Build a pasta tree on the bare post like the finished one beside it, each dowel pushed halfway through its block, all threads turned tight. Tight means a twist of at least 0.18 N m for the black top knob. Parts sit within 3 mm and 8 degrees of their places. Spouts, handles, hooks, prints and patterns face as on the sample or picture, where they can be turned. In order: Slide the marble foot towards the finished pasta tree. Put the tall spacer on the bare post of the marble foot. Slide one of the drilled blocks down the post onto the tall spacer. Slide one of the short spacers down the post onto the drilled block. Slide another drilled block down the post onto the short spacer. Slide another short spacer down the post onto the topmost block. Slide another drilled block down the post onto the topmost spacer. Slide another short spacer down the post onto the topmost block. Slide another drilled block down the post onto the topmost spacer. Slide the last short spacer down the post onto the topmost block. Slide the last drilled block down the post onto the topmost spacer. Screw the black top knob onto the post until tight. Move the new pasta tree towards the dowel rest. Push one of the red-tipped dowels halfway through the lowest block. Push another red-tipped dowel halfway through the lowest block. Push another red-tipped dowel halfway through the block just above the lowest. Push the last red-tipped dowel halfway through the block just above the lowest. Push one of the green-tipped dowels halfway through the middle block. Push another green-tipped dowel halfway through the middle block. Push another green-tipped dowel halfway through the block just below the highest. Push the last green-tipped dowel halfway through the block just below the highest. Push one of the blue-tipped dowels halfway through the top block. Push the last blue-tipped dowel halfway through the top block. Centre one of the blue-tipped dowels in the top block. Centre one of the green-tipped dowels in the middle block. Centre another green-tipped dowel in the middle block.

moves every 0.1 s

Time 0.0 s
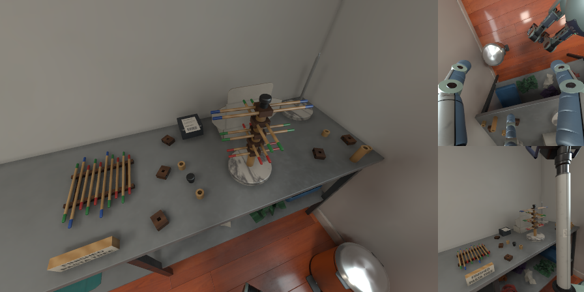C547 R640595254500600499411500546142t500418647i571541647m429541647e561514222 E528548

hold
R500498500
R500492500e500493500
R500485500e500485499
R500480501e500480499
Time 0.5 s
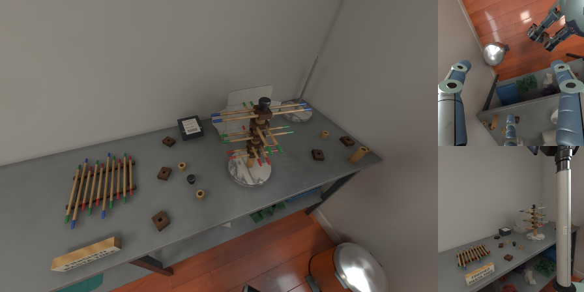C547 R640595254500600499411500546142t500418647i571541647m429541647e562515222 E528548

R500476501e500479499
R501473500e499479499
R501476500e500479499
R500479500e500479499
R500480501500500500500e500478499
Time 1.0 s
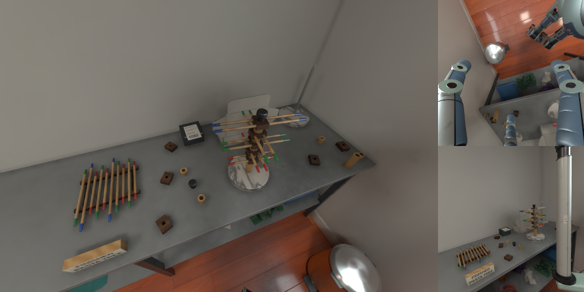C547 R641592255500600499411500546142t500418647i571541647m429541647e562515222 E528548

R500480501e500477499
R500479500e501476499
R501479500e501476499
R501480501501500500500e501476499
R500483501e501476499
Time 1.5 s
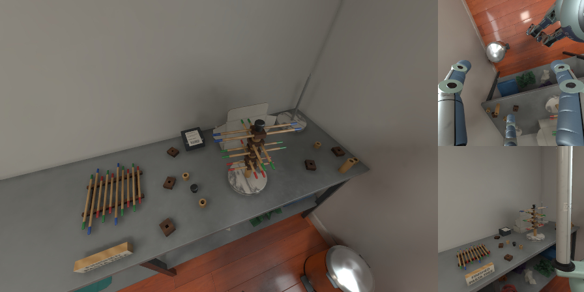C547 R641593256500600500411500546142t500418647i571541647m429541647e562514223 E528548

R500485499e502476499
R500489499499500500500e503478500
R499497499e502488500
hold
hold
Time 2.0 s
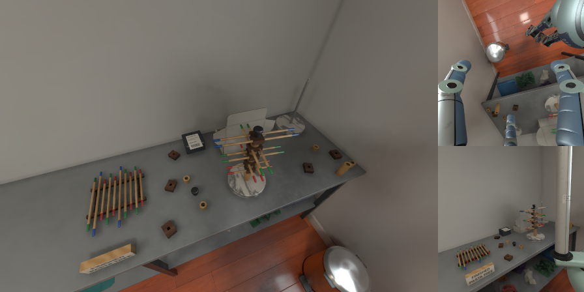C548 R641597256500600499411500546142t500418647i571541647m429541647e563512222 E528548

R499496497500500500500
hold
hold
B503500504
B507499512
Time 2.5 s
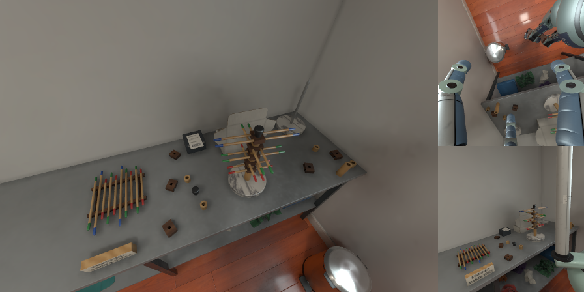C547 R641596256500600499411500546142t500418647i571541647m429541647e564512223 E528548

R500500500 B513498523
B520498534
B526498544
B530497552
B534497559
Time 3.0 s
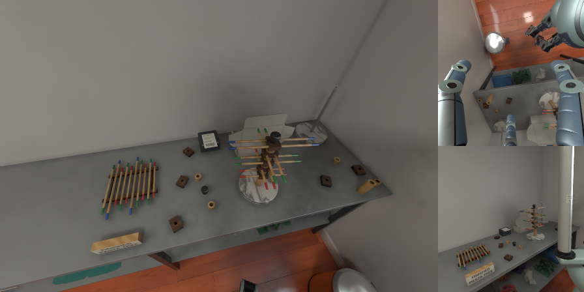C547 R641596256500600499411500546142t500418647i571541647m429541647e563512221 E528548

B538497566
B541497572
B544497575
B545497578
B546497580
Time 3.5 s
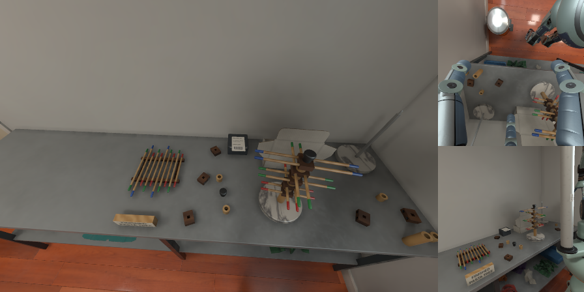C547 R641596256499600499411500546142t500418647i571541647m429541647e562512221 E528548

B545497579
B545497578
B543497575
B541497571
B537497564
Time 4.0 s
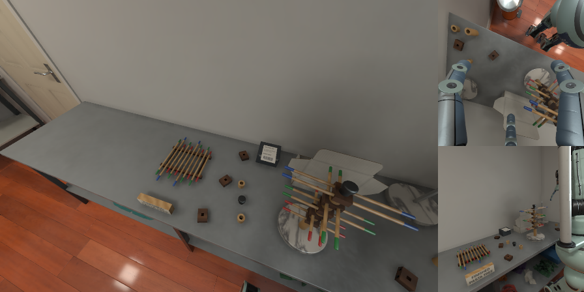C547 R641596256499600499411500546142t500418647i571541647m429541647e563512221 E528548

B533497557
B528497549
B523498541
B517498531
B511499520
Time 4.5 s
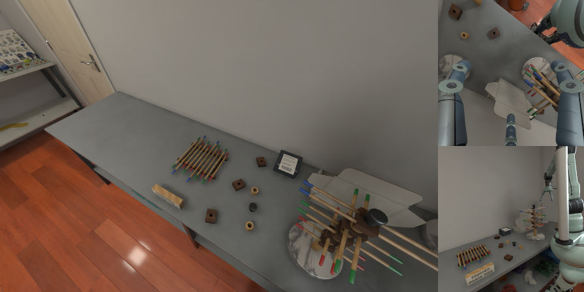C547 R641596256499600499411500546142t500418647i571541647m429541647e563512222 E528548

B506499509
hold
hold
hold
hold
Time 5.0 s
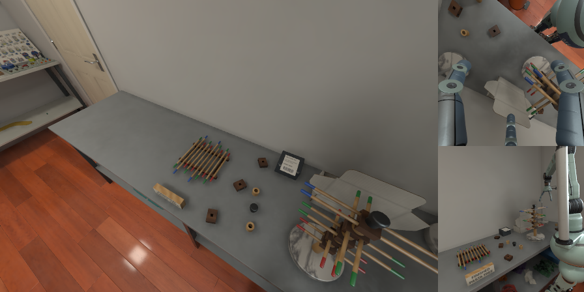C547 R641596256500600499411500546142t500418647i571541647m429541647e564512223 E528548

hold
E496500
E478501
E447503
E413505
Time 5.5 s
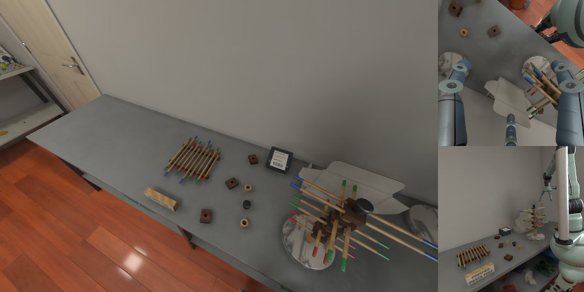C548 R637596274500600499406500534142t500418647i571541647m429541647e564512231 E521548

E385507
E371507
E373507
E390506
E421504
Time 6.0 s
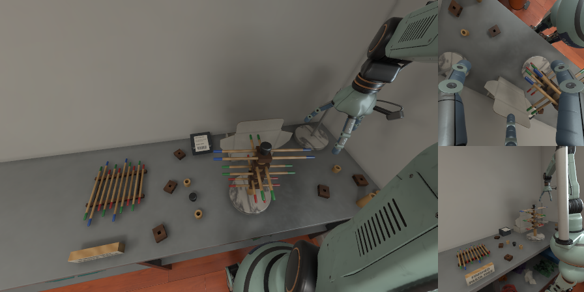C550 R584595347500600499404500471142t500418647i571541647m429541647e551512270 E484550

hold
hold
hold
hold
hold
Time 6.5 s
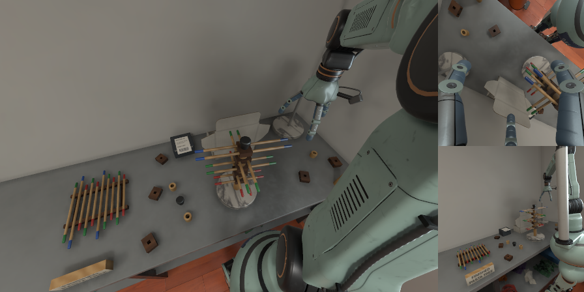C550 R572595355500600499408500461142t500418647i571541647m429541647e547511275 E478550

hold
hold
R503502504502504501500t500511500i491495500m509495500
R505503508504509502500t500512500i490494500m510494500
R508504512506514503500t500510499i491495499m509495499
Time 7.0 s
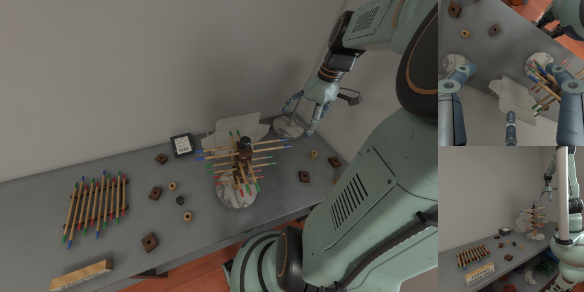C550 R573596358498600503405499470126t500429647i562536647m438536647e547512276 E478550

R509505514507516504500t500507499i491495499m509495499
R510506514508517505500t500506500i490494500m510494500
R509506515508517505500t500506500i489494500m511494500
R510506515507517505500t500506500i489494500m511494500
R510506515507517506500t500507500i490494500m510494500
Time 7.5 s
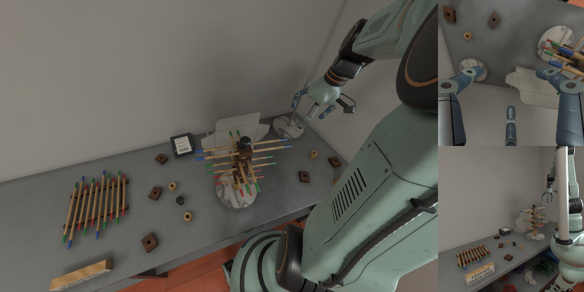C550 R578599366492598518400492501097t500439646i547527647m453527647e550512278 E478550

R510506515507517507500t500508500i490494500m510494500
R509506514506516507500t500508500i490494500m510494500
R509506514506516507500t500509500i490494500m510494500
R509506515506516508500t500509500i490494500m510494500
R510506515506516508500t500511500i491495500m510495500
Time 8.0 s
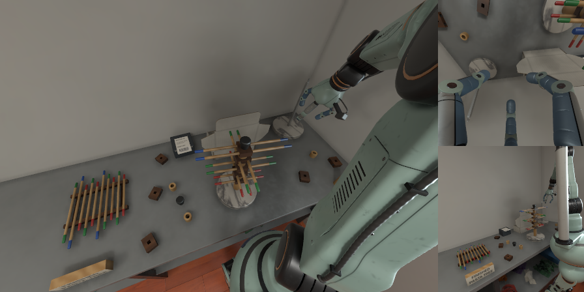C550 R583602375486594532407476530065t500453647i532518647m468518647e553513282 E478550

R510506515506516508500t500512500i496497500m504497500
R510506514506516510500t500512500i496498500m504498500
R510506514506515510500t500505500i499499500m501499500
R510506514506515510500t500507498i488493496m512493496
R510507514505515511500t500505500i499500500m501500500
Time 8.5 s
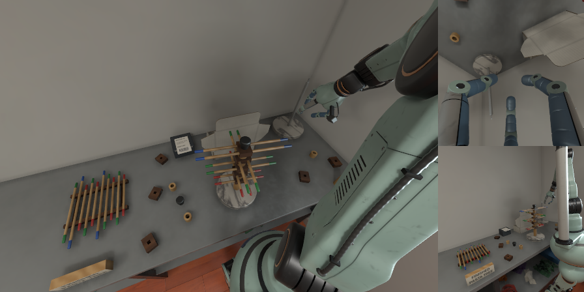C550 R588606383481587546426456551041t500467646i523513645m477513645e557515287 E478550

R509506515505515511500t500509498i490494497m510494497
R509506515505515512500t500501501i504503502m495503502
R509506514505514512500
R510506514504513512500
R510506515504513513500
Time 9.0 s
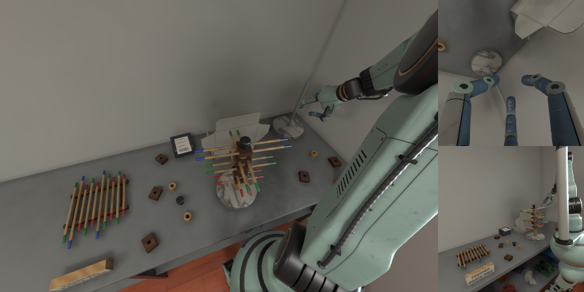C550 R593609392476578558454438564045t500469647i526515647m474515647e563518292 E478550

R510507515504513514500
R510507515504513514500i501500500
R510506515504512514500
R509506515504512514500
R509507515504512515500
